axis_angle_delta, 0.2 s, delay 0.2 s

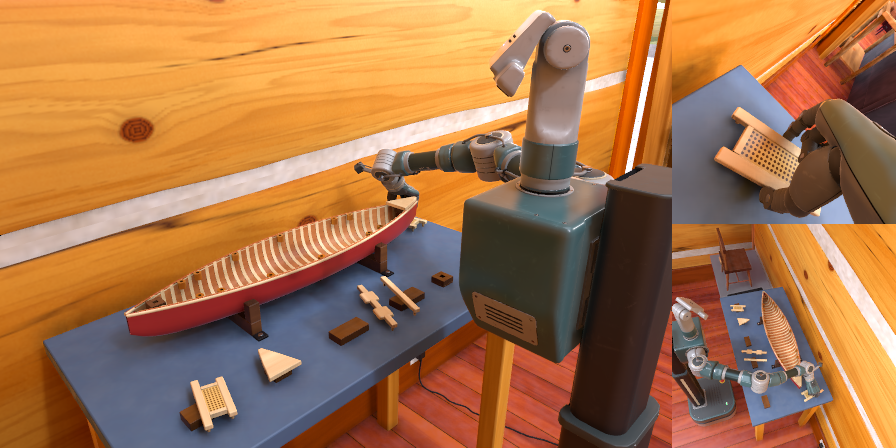R 700 -410 24, 0 -1 -100, 22 -98 1, 37, tips 15 11 124, 15 83 125, 6 44 67, -10 40 59, -21 40 54. Base. Camera -299 711 650, 69 -60 -40, -66 -75 -3

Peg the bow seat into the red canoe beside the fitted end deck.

position: -0.1 0.0 0.3; gripper: 2.2; thumb: 0.1 1.6 -0.1; index: 0.1 -1.7 -0.2; middle: 0.0 0.1 -0.4; ring: -0.1 0.2 -0.3; little: -0.1 0.1 -0.3
base: 0.0 0.0 0.0
